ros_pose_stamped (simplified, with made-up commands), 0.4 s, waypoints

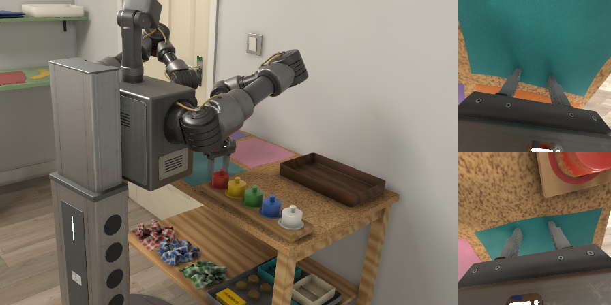R 342 -105 15, 0 0 -100, -99 17 0, 55. L 381 98 15, 0 0 -100, -99 17 0, 55. Base. Camera -838 -1049 687, 74 56 -36, 62 -78 6
right_pose: {position: {x: 0.3415, y: -0.1053, z: 0.0150}, orientation: {x: 0.644, y: -0.765, z: -0.001, w: 0.002}}
right_gripper: {position: 0.0547}
left_pose: {position: {x: 0.3815, y: 0.0979, z: 0.0154}, orientation: {x: -0.644, y: 0.765, z: 0.000, w: 0.000}}
left_gripper: {position: 0.0548}
base: {forward: 0.0000, left: 0.0000, turn_left: 0.000}

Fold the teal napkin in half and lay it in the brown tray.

right_pose: {position: {x: 0.3416, y: -0.1062, z: 0.0100}, orientation: {x: 0.646, y: -0.763, z: 0.000, w: 0.000}}
right_gripper: {position: 0.0517}
left_pose: {position: {x: 0.3812, y: 0.0979, z: 0.0100}, orientation: {x: -0.644, y: 0.765, z: -0.001, w: 0.000}}
left_gripper: {position: 0.0516}
